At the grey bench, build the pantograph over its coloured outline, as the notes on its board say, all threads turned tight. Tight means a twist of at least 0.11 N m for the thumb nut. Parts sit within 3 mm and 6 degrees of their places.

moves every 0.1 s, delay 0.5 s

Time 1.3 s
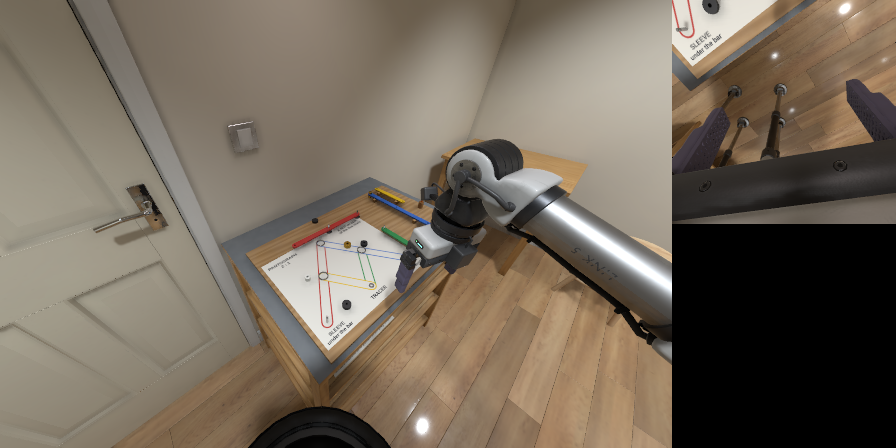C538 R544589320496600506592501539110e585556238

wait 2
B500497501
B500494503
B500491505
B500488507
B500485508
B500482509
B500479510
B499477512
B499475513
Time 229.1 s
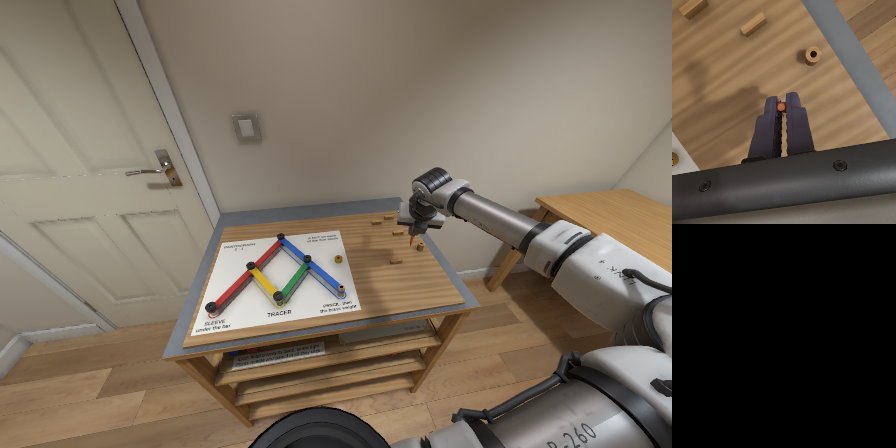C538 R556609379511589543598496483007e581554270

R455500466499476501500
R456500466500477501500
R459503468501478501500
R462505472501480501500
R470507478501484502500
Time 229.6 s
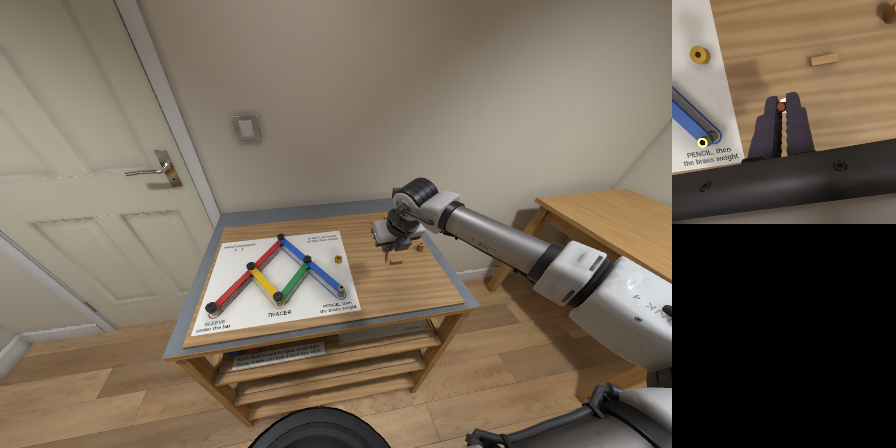C538 R533609361495592539597495525007e583555261

R479509485501489501500
R489510491500494501500
R495509496
R498505499500499500500
R499502500
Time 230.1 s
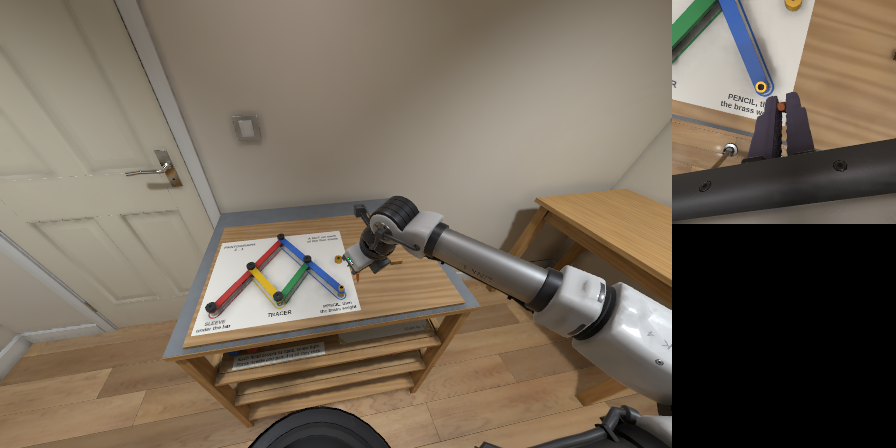C538 R511611344480592535580495560007e585559257

hold
hold
R498500502
R496501504501500500500
R493501508502500500500
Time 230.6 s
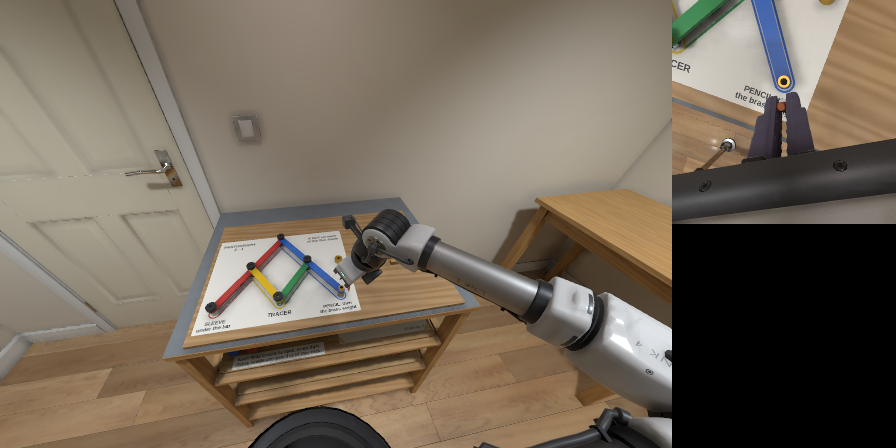C538 R507615341476591533574495567007e586562257

R491501510502500500500
R492501509502500500500
R494501506
R497500503
R499500501501500500500
hold
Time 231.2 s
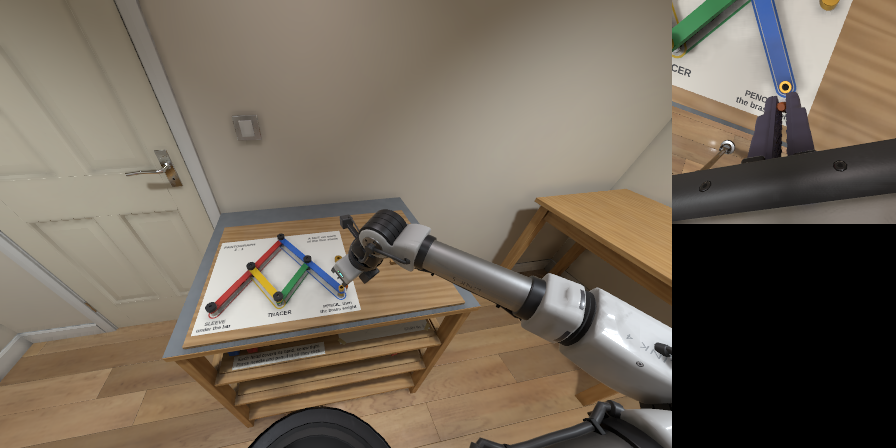C538 R505615342476591535574494567007e586562260

R500500500
hold
R500502501
R500504500
R500508500
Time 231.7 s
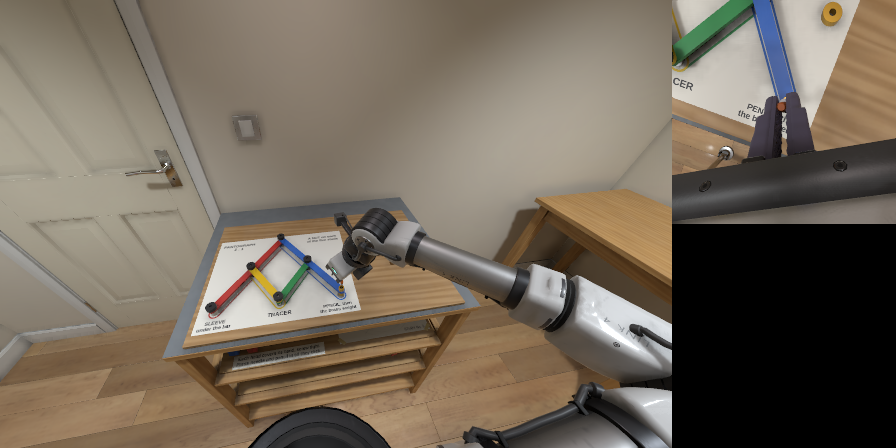C538 R503615345476590537574493566007e585562263

R500511500
R499512500
R499511500
R500508500
R500506500
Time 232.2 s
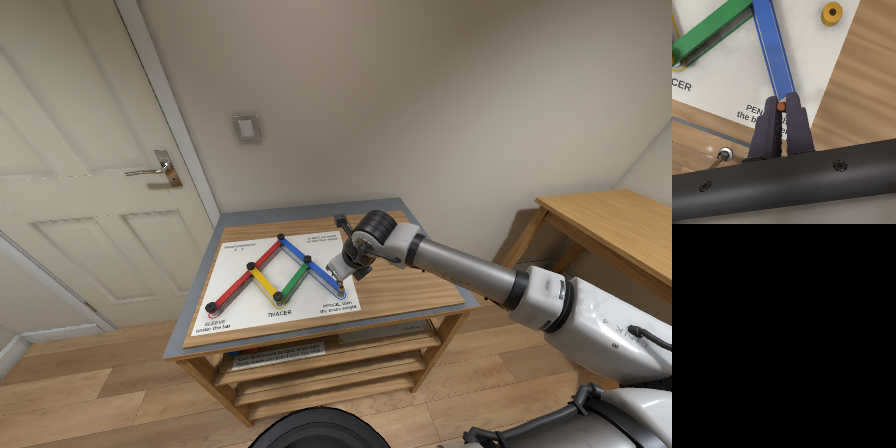C538 R503617345476590537574493566007e585562263

hold
hold
hold
R500500500
R499501499
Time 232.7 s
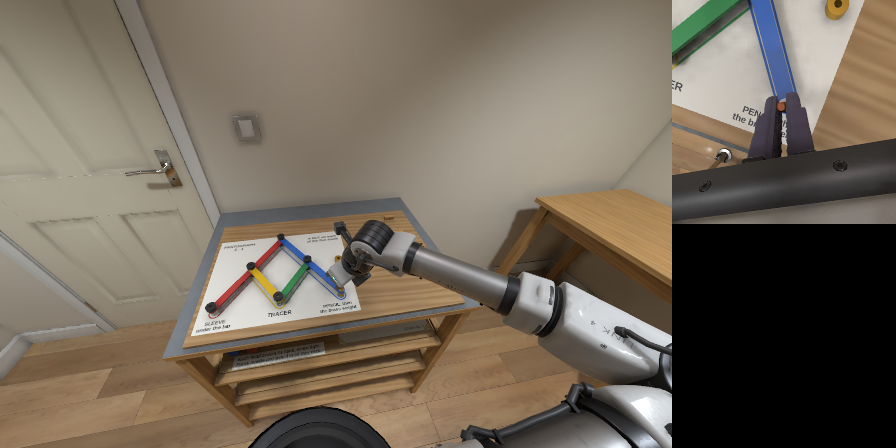C538 R503622345476590537574493566007e585565264

R499504499499500501500
R499506500
R500506501500500501500
R500505500500500502500
R501503500499500504500
R502502501498500506500
R502501501498500507500
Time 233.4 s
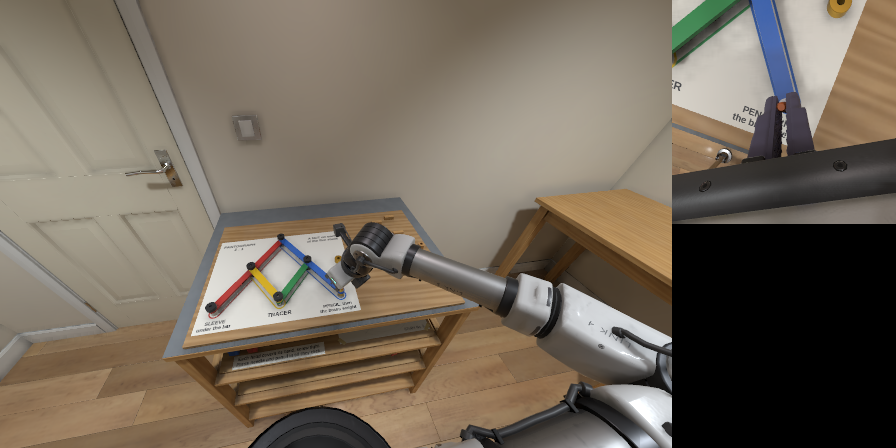C538 R502623345476590536574493566007e585565264

R502501500499500505500
hold
R500500500500500501500
hold
hold
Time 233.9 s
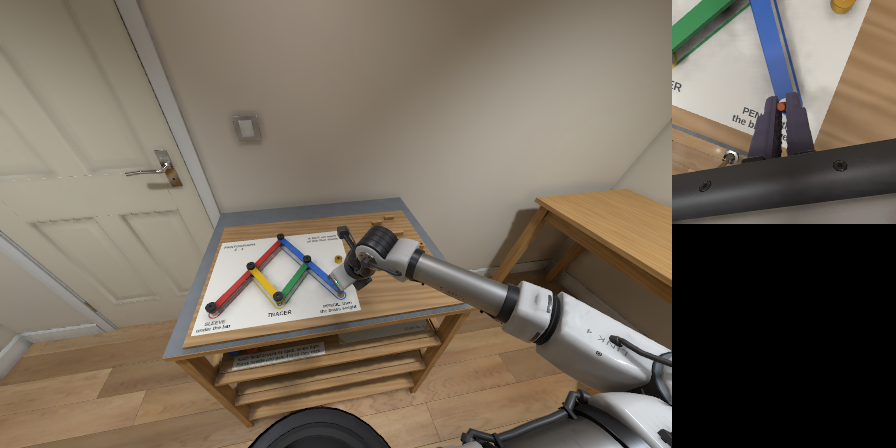C538 R503626345470589535575499567007e586569263

R500501500500500500522
hold
hold
hold
hold
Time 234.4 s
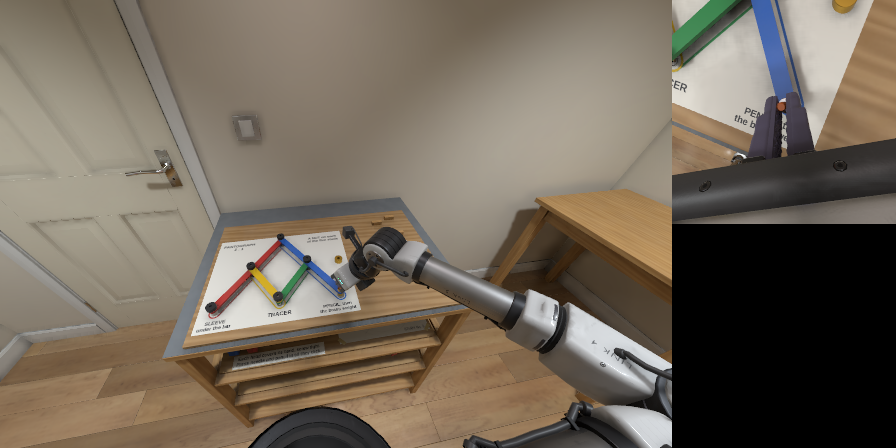C538 R503626346466588534575503567007e587572261

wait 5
R500494500500500500515
R500487502500501500500
R500477509500506499500
R500472518500512498500
R500480531500520498500
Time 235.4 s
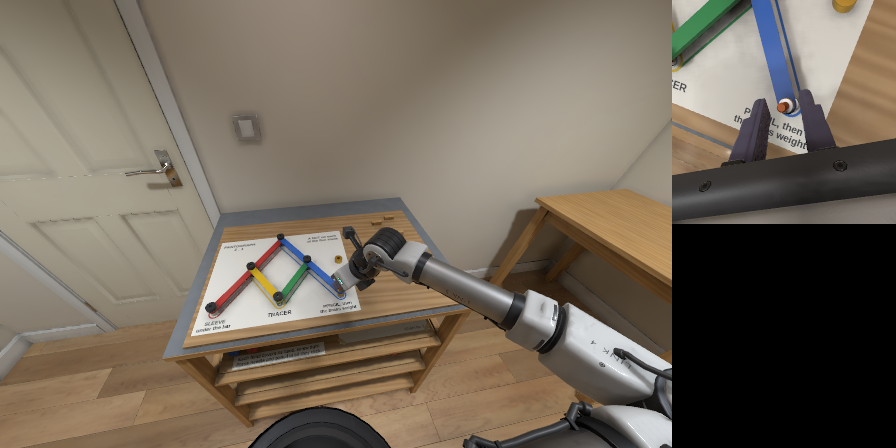C538 R503626345466588534575503567029e587572261

R499494542501527498500
R499507547503530498500
R499514547505531499500
R499517542506528500500
R499517536506523501500
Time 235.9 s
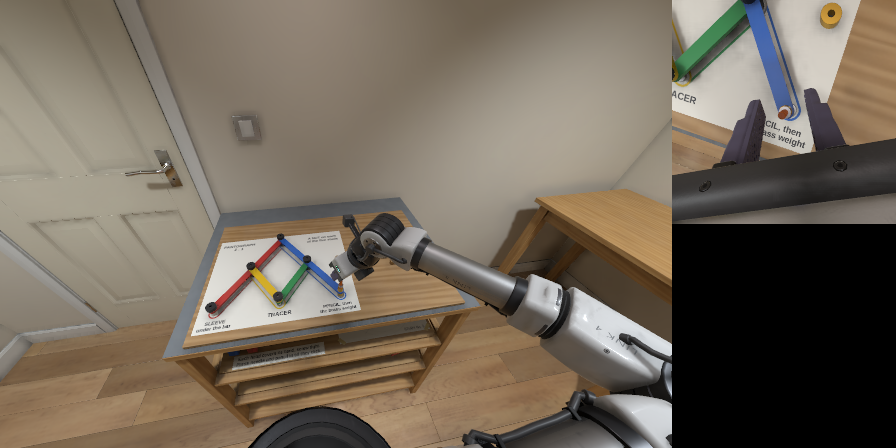C538 R503617349470588537580502560044e585566264

R499516524505516501500
R500513513503509500500
R500507505
hold
hold
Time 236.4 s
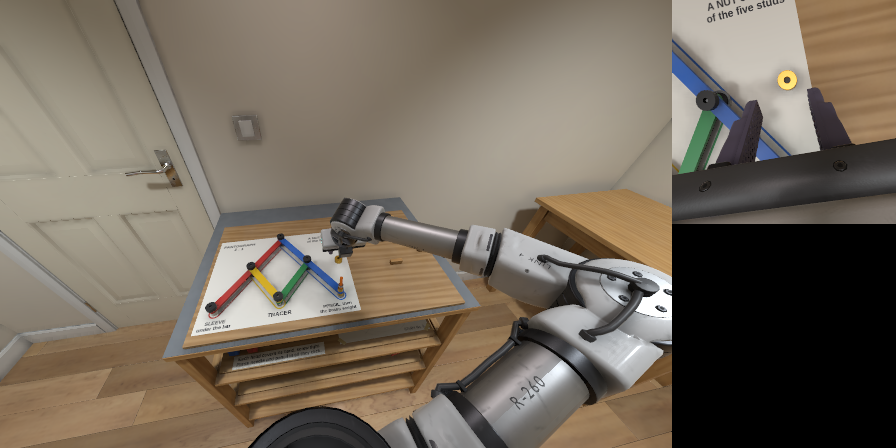C538 R502620372494586551599499513044e575557285

hold
R500504500500500500490
R500509500
R499516500
R499521500
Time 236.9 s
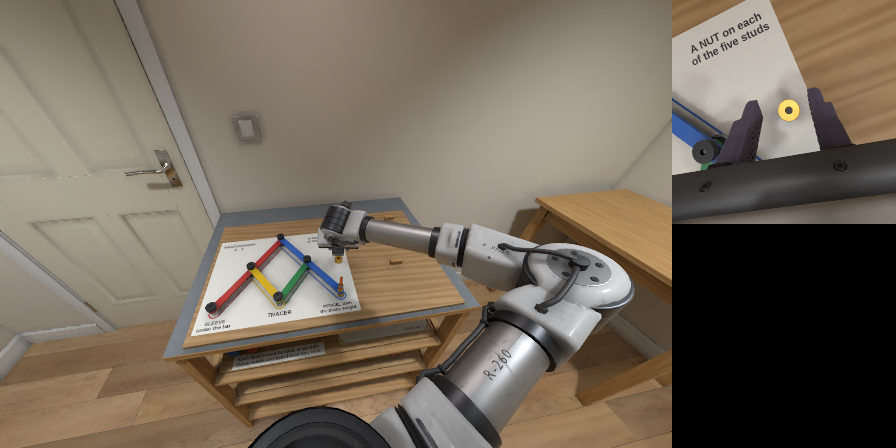C538 R501625379501583555600500497044e572560293

R499521500
R499519500
R500514500
R500509499
R500504499
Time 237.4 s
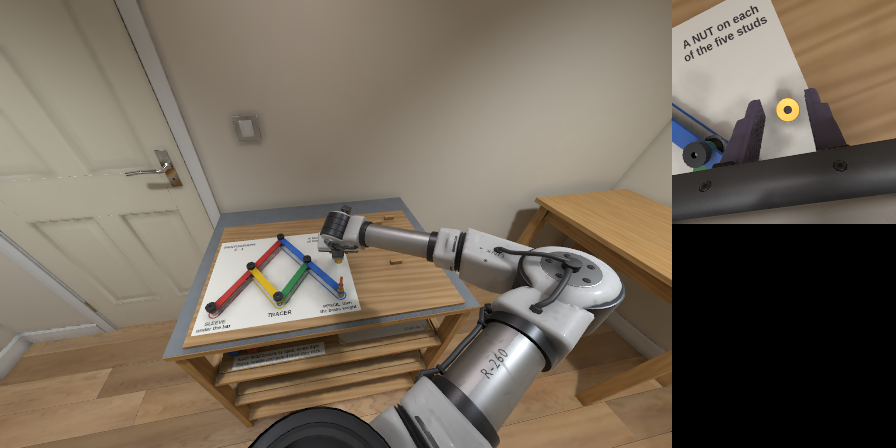C538 R501630379501583555600500497034e572562294

hold
hold
R500500500500500500484
hold
hold
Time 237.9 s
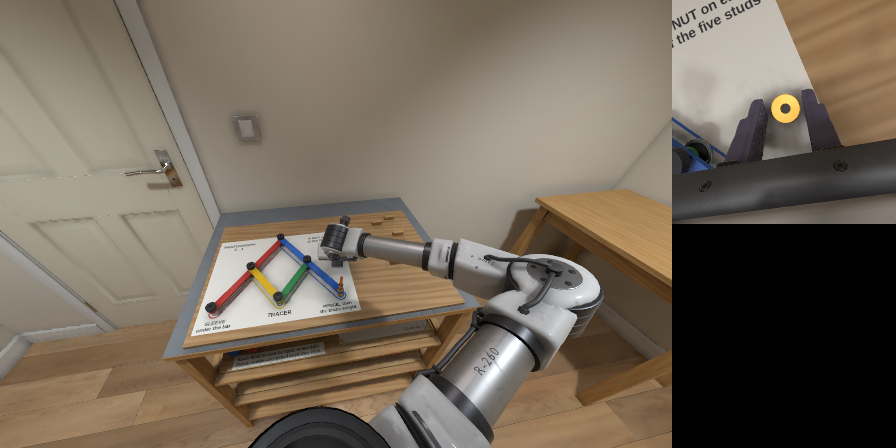C538 R501637379501583555600500497034e572567295

hold
hold
hold
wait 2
R501495500
R501489498500499500500
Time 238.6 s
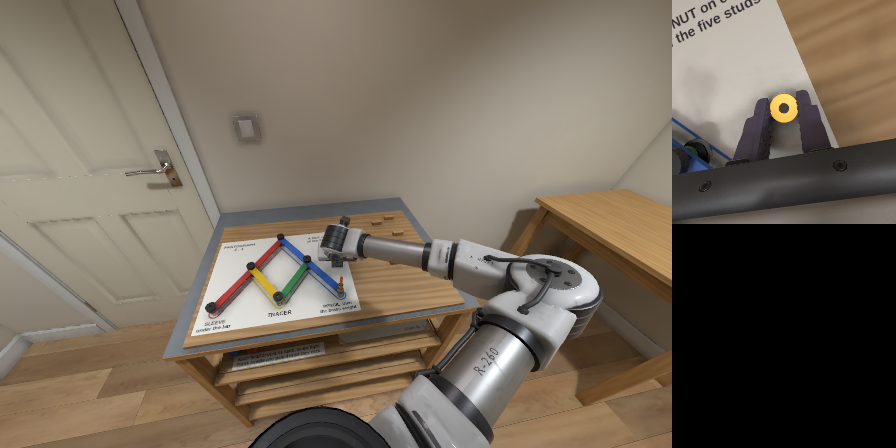C538 R501638379501583555600500497024e572568295

R502482490499494500500
R503476480498488500500
R504472469497482500500
R505471461497477500500
R506471457499475500500
R506473456500474501500
R505476458500474501500
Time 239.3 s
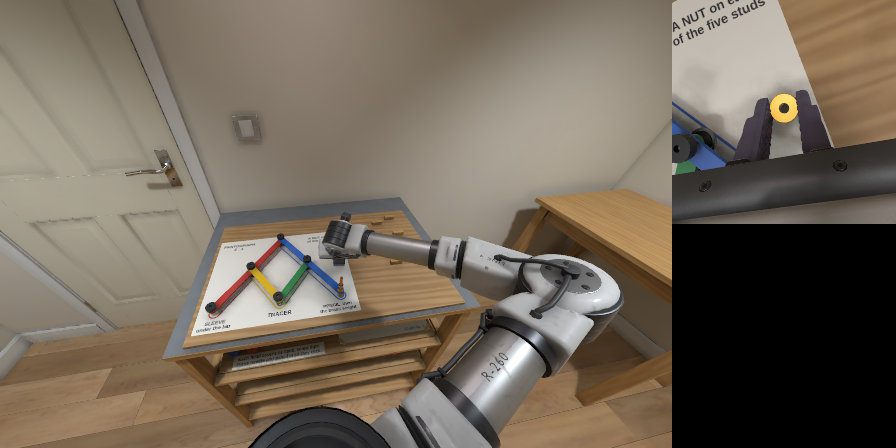C538 R502632376498584554600500503024e573565293

R504481461501476501500
R503490468502481501500
R503498476502486502500
R501504487501491501500
R501507494
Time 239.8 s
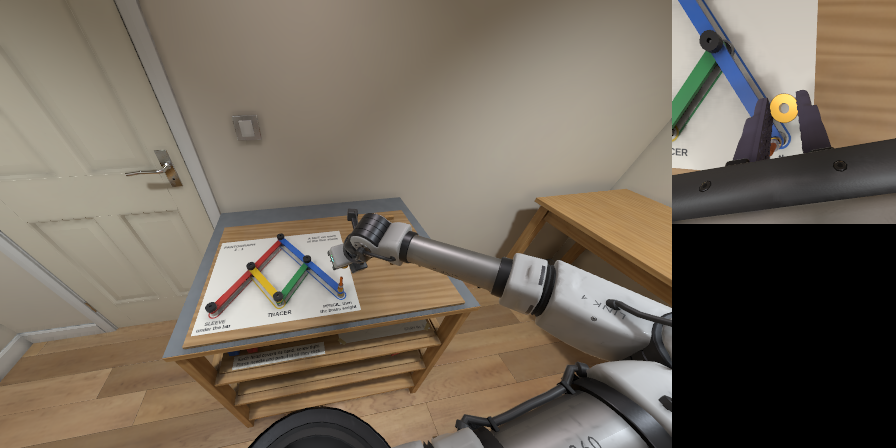C538 R505618355477585547590500544024e582557268

hold
hold
R500500500
R500500500500499500500
hold
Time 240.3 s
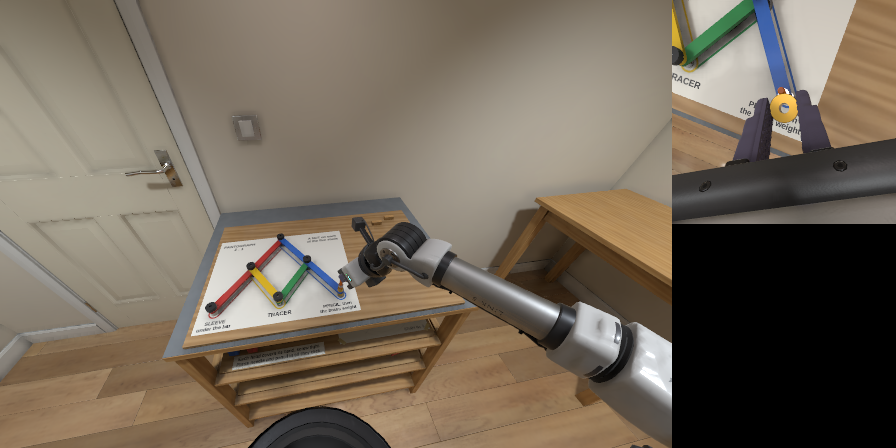C538 R507615342464584542575499566024e587564249

hold
R496501504
R492502508
R491502509
R493501509
R495500505
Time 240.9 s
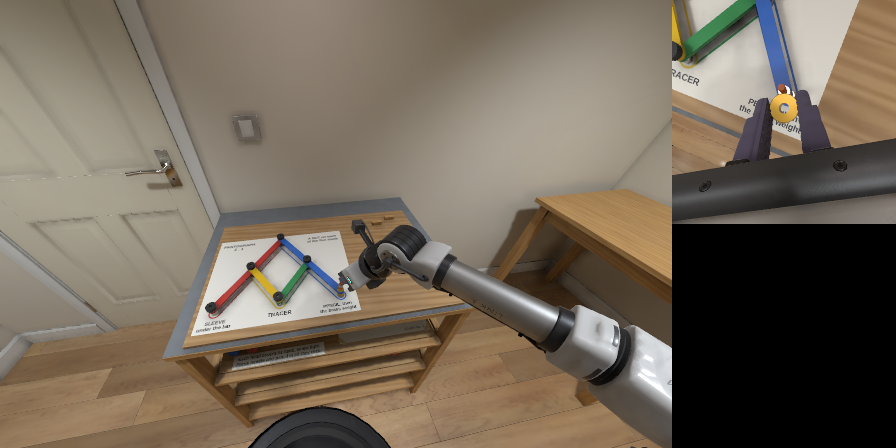C538 R507616342464584541574499567024e587565249

R498500502
hold
hold
R500501500
R500503500
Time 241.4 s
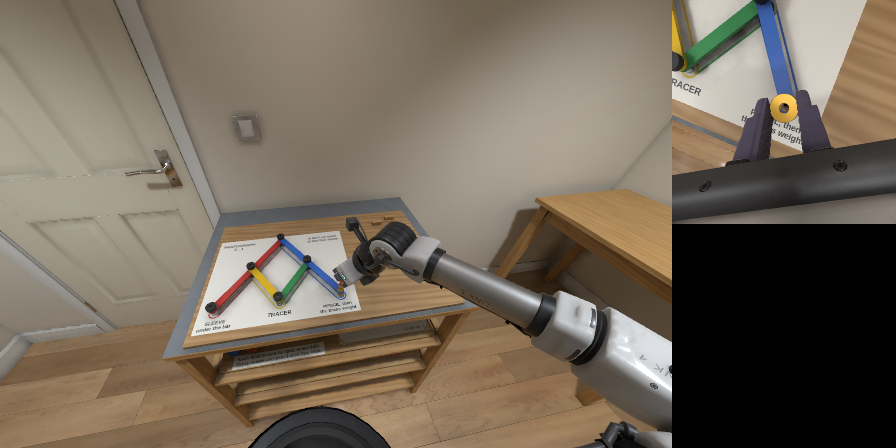C538 R503617345464584541574499567024e587564255

R500505500
R500506500
R500505500
R500503500
hold
hold
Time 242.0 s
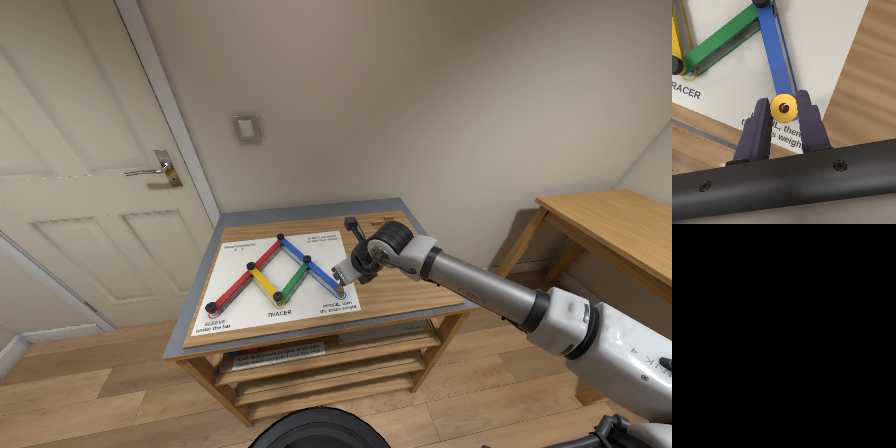C538 R503617346464584541574499567024e587564256

R500500500
hold
hold
R500502500
R500504500
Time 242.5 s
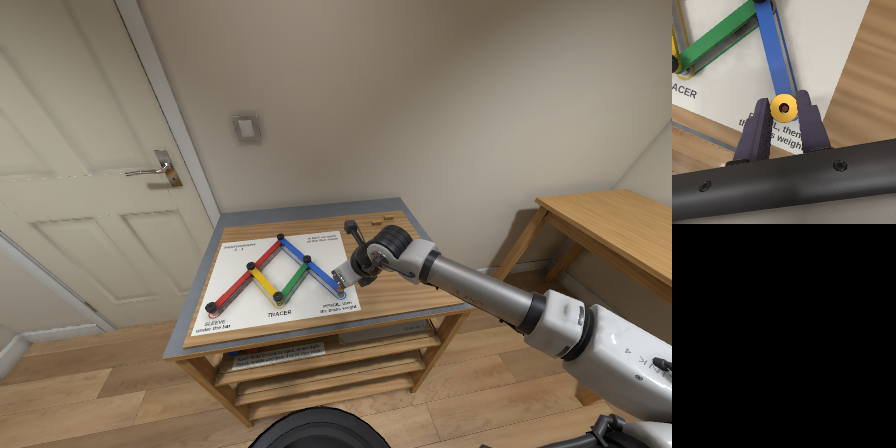C538 R503619346464584541574499567024e587565256

R500508499
R500511499
R499511499
R499509500
R500507500
R500504500
R500502500
hold
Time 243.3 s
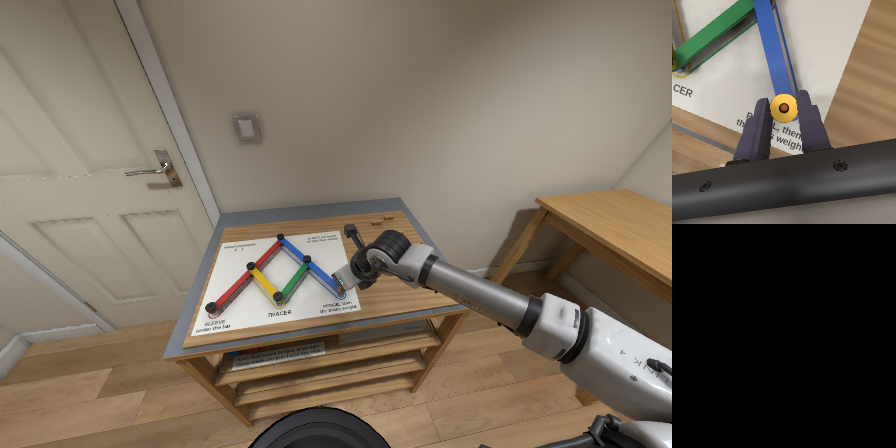C538 R503623346464584541574499567024e587567256

hold
R500501500500500500511
hold
hold
hold
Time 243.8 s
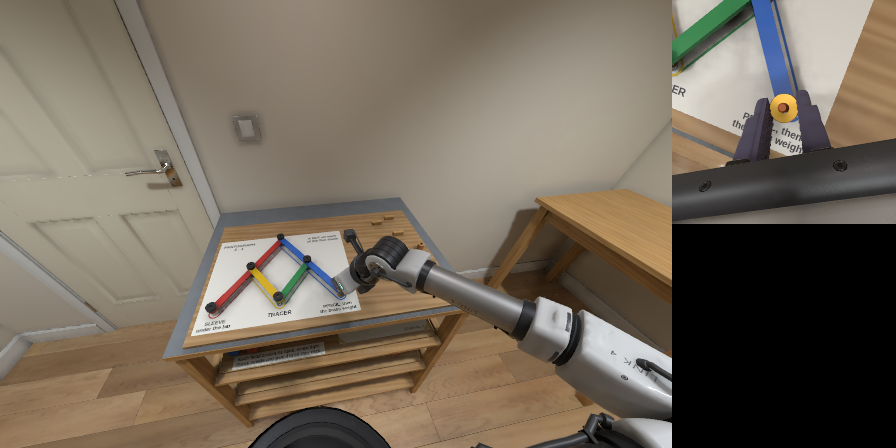C538 R503626346464584541574499567024e587568257

hold
hold
hold
hold
R500495500
R500488500500500500535
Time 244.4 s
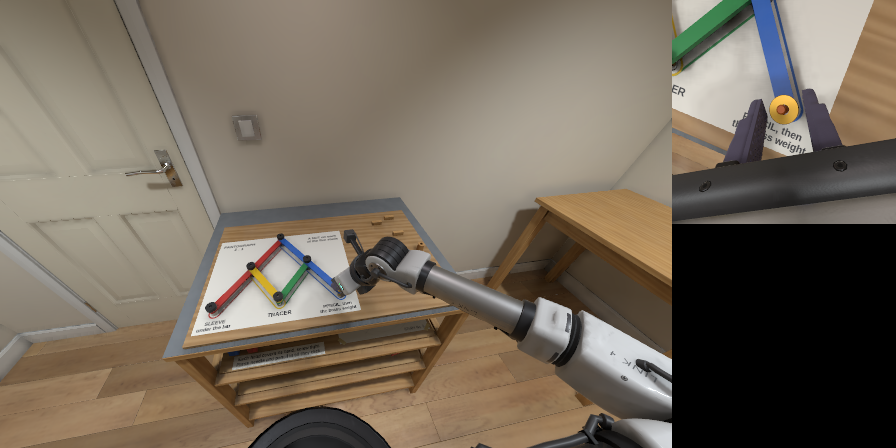C538 R503626346464584541574499567035e587568257

R501478500
R501469500
R501459500
R500454500
R500457500
R500464501
R500475501
